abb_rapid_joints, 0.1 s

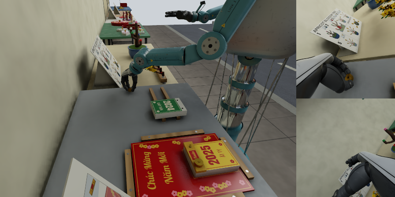R joints 34 52 -65 102 -133 -17 -84, 464 -94 340, 7 100 3, 100 -7 1, 96, tips 15 -12 123, 21 106 124, 4 106 125. L joints 13 17 1 68 27 -44 -17, 483 348 25, 0 0 -100, -100 8 0, 17, tips 15 -31 124, 23 -63 125, 6 -62 125. Torso joints 475. Base. Camera -23 948 459, 46 -71 -54, -84 -55 0
T_ROB_R: MoveAbsJ [34.0,51.8,-64.9,102.2,-133.3,-16.8,-84.0], vmax, fine, tool0;
T_ROB_R: g_MoveTo 96.0;
T_ROB_R: Set_thumb [15.0,-12.0,123.1];
T_ROB_R: Set_index [21.2,105.6,124.3];
T_ROB_R: Set_middle [4.0,106.3,125.3];
T_ROB_L: MoveAbsJ [12.7,17.0,0.8,67.5,27.0,-43.5,-16.9], vmax, fine, tool0;
T_ROB_L: g_MoveTo 16.9;
T_ROB_L: Set_thumb [15.4,-30.6,123.9];
T_ROB_L: Set_index [23.4,-63.1,125.1];
T_ROB_L: Set_middle [5.9,-61.9,125.0];
Set_torso [474.6];
Set_base [0.0,0.0,0.0];

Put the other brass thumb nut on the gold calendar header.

T_ROB_R: MoveAbsJ [34.0,51.8,-65.0,102.2,-133.3,-16.8,-84.0], vmax, fine, tool0;
T_ROB_L: MoveAbsJ [10.7,15.9,3.0,75.1,21.3,-48.6,-10.0], vmax, fine, tool0;
T_ROB_L: g_MoveTo 2.3;
T_ROB_L: Set_thumb [16.1,-41.2,121.2];
T_ROB_L: Set_index [22.5,-56.8,123.3];
T_ROB_L: Set_middle [6.5,-57.3,123.3];
